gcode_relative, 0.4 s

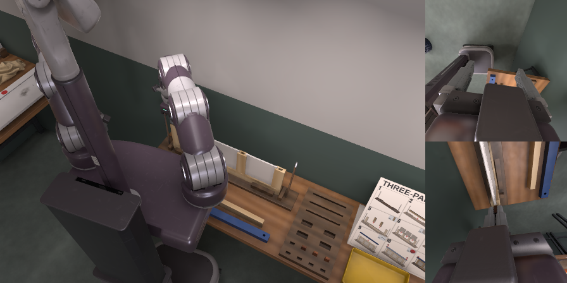R 449 102 210, 0 0 -100, -99 17 0, 7. L 270 374 203, -1 -1 -100, 99 -17 -1, 94. Base. Camera -400 -393 1276, 58 22 -78, 34 -94 -2

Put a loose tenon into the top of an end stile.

T1 G91 G1 X0.7 Y0.2 Z-7.4 A0.0 B0.0 C0.0 S0.4
